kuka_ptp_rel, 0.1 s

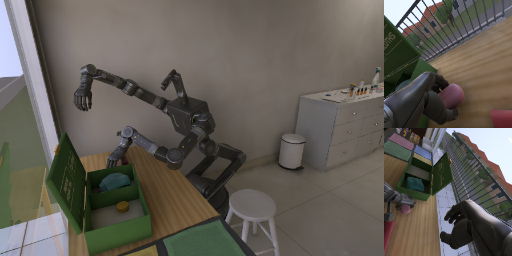R joints 143 13 -108 28 -46 83 152, 694 -134 1074, 0 0 -100, 68 74 0, 28, tips 15 26 124, 21 68 126, 4 68 125, -13 69 122, -28 71 109. L joints 83 17 -58 93 30 -99 63, 639 61 742, 0 0 -100, -99 -16 0, 50, tips 15 -14 124, 21 -79 125, 4 -80 125, -13 -78 121, -28 -76 109. Torso joints 97. Base. Camera 978 1249 1419, -56 -75 -35, -80 60 -1

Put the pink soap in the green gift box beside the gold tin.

R: GRIP(27.9)
L: PTP_REL {A1 0.60, A2 -0.23, A3 0.37, A4 -0.05, A5 0.35, A6 -0.66, A7 -0.23}
L: GRIP(35.4)
